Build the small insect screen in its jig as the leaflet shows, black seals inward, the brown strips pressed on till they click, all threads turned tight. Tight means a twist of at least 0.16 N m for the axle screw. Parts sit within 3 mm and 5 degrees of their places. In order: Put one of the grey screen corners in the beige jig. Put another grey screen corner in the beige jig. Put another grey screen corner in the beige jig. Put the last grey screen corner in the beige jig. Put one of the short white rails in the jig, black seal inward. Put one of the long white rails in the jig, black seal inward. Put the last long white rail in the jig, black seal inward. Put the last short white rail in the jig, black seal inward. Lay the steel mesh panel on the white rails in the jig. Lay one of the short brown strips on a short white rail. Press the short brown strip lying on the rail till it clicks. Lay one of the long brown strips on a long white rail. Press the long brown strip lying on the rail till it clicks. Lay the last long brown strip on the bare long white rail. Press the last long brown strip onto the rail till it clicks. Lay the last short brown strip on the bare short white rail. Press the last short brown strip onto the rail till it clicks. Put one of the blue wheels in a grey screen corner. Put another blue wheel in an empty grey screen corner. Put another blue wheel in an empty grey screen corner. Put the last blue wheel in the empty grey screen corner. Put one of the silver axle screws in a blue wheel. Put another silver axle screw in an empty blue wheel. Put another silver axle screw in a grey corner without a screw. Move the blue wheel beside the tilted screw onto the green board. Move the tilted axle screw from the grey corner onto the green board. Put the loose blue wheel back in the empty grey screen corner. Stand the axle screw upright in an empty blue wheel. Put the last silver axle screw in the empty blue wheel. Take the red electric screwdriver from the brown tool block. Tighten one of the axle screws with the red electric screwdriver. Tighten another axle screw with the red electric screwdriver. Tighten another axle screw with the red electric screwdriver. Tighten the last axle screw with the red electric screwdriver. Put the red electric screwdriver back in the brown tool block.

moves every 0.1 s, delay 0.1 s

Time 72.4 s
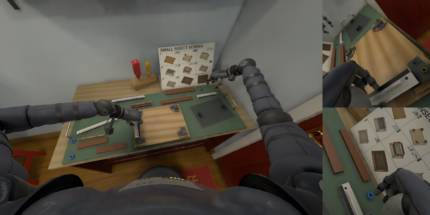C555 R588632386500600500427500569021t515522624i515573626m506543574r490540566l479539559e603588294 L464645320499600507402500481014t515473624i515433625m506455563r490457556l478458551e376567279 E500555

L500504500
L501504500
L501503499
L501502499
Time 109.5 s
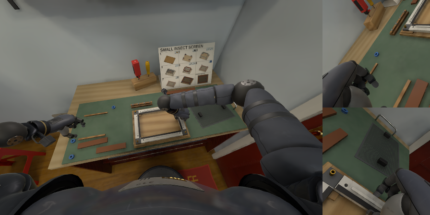C555 R531649333501600499598499520014t515527624i515567626m506545563r490542556l478542551e576572314 L400625302500600500471500404024t515480625i515426626m506456574r490460566l479461560e366537215 E500555

R500502500
R502501500
hold
R499500500
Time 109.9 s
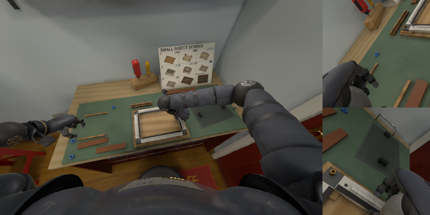C555 R531649334501600499598499520014t515527624i515566626m506545563r490542556l478542551e577572314 L400625302500600500471500404024t515480625i515426626m506456574r490460566l479461560e366537215 E500555

R499501500
R500501500
R501501500
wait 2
R500501500t501509498i501492498r500501500
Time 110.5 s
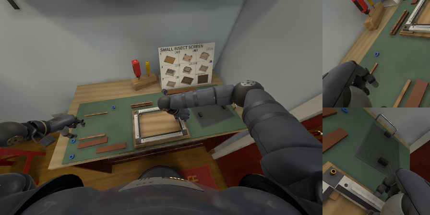C555 R531650334501600499598499520015t515526625i515568626m506545563r490542556l478542551e576572314 L400625302500600500471500404024t515480625i515426626m506456574r490460566l479461560e366537215 E500555

Rt500502500i500498500r500501500
Rt500499500i500501500r500499500
Rt500498500i500502500r500499500
Rt500497500i500503500
Rt500496500i500505500m500500501
Rt500495500i500506500m500499505r500498503l500499504
Rt500497500i500504500m500499506r500499506l500499503
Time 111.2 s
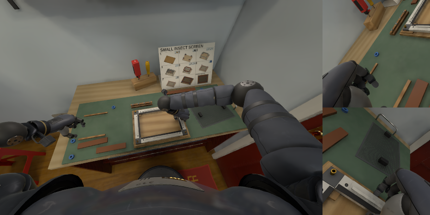C555 R531650334501600499598499520021t515522625i515572626m506545563r490542556l478541551e576572314 L400625302500600500471500404024t515480625i515426626m506456574r490460566l479461560e366537215 E500555

Rm500500506r500499505l500498506
Ri500500499m500500506
Rm500500505r500500502l501499504
Rm500500502r500500502
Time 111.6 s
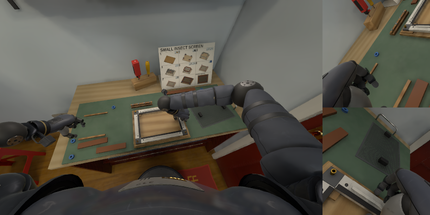C555 R531650334501600499598499520024t515520625i515574625m506544571r490540562l478539558e576572314 L400625302500600500471500404024t515480625i515426626m506456574r490460566l479461560e366537215 E500555

R500498500m500500502r500500502
R501489500i500499500r500500502l500500501
R505479501500499500500r500500502e510485501
R518475504500497500500e520479499
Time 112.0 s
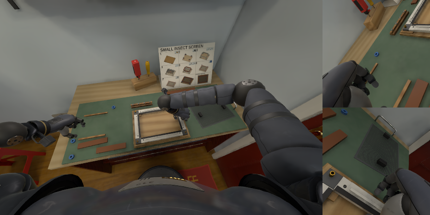C555 R531646334501600499598499520024t515520625i515574625m506543574r490540565l479539559e577571314 L400625302500600500471500404024t515480625i515426626m506456574r490460566l479461560e366537215 E500555

R532478507500496500500e532479494
R543487510500495501500e540483488
R549495512500495501500e542485484
R551500512500495500500e540489481
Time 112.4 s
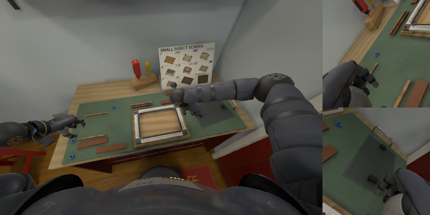C555 R549639338500600500596500527023t515520625i515574625m506543574r490540566l479539560e594561309 L400625302500600500471500404024t515480625i515426626m506456574r490460566l479461560e366537215 E500555

R547505511500495500500e536492480
R535514509501495500500e523500485
R523520506501496500500e512504491
R511514503
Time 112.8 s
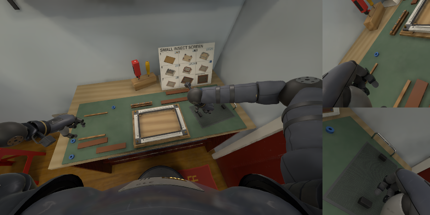C555 R564643342500600500594500533023t515520625i515574625m506543574r490540566l479539560e604560303 L400625302500600500471500404024t515480625i515426626m506456574r490460566l479461560e366537215 E500555

hold
hold
R500500499
hold
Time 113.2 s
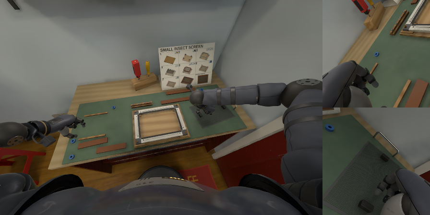C555 R566646342500600500594500534023t515520625i515574625m506543574r490540566l479539560e606561302 L400625302500600500471500404024t515480625i515426626m506456574r490460566l479461560e366537215 E500555

R500502500t500504500i500496500
R500509500
R500515499t500502500i500499500
R500515499t501506499i501495499m500500499r500500499l500500499
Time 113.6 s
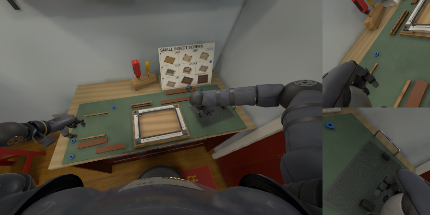C555 R566649342500600500594500534019t515523625i515571625m506543574r490540566l479539560e605563303 L400625302500600500471500404024t515480625i515426626m506456574r490460566l479461560e366537215 E500555

R500512500t501500500i500501500m500500501r500500501l501500500
R500509500t500504499i500497500m500500499r499500500
R500506500t500507499i500493499m500500497r500501498l500501498
Rt500510498i501489498r500500497l500500497
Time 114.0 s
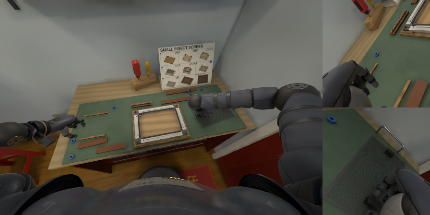C555 R566653342500600500594500534012t515528624i515567625m506543573r490540565l479539559e604566303 L400625302500600500471500404024t515480625i515426626m506456574r490460566l479461560e366537215 E500555

Rt500497501i500502501m500500502r500500501l500500501
Rt500493501m500500502l500500502
Rm500500502l500500502
Rt500504500i500497500m500500501
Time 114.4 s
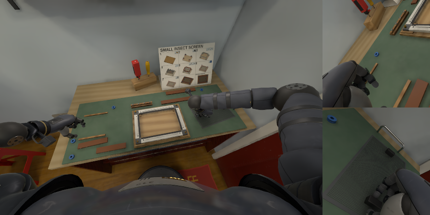C555 R566653342500600500594500534014t515526624i516567625m507543573r490540566l479539559e604566303 L400625302500600500471500404024t515480625i515426626m506456574r490460566l479461560e366537215 E500555

Rt500505500
Rt500505500i500495500
Rt500504500i500495500
Ri500495500
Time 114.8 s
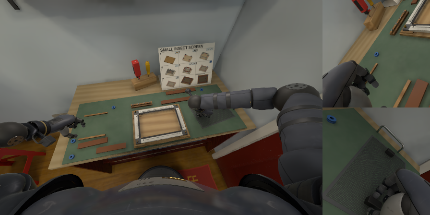C555 R566653342500600500594500534008t515531624i516564626m507543574r490540566l479539560e604566303 L400625302500600500471500404024t515480625i515426626m506456574r490460566l479461560e366537215 E500555

Rt500503500i500494500
Rt500504500i501494500
Ri501493500
Rt500502499i501495498
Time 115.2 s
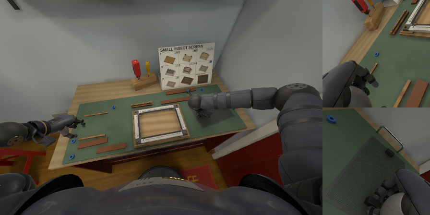C555 R566653342500600500594500534003t515533625i516560626m507543574r490540566l479539560e604566303 L400625302500600500471500404024t515480625i515426626m506456574r490460566l479461560e366537215 E500555

Rt500506498i501491497m500500498r500500498l500500498
Rt501511496i502488495m500500497r500500497l501500497
Rt501512496m500500497
Rt501512496i502488496m500500497r500500497l501501497
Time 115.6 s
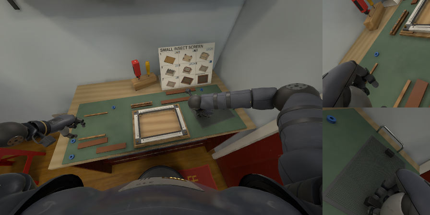C555 R566653342500600500594500534001t515534624i516558626m507543572r490540563l479539557e604566303 L400625302500600500471500404024t515480625i515426626m506456574r490460566l479461560e366537215 E500555

Rm500500497r500500497
R500499500m500500497l500500498
R500492500m500500497r500500497l500500498
R500484500500499500500
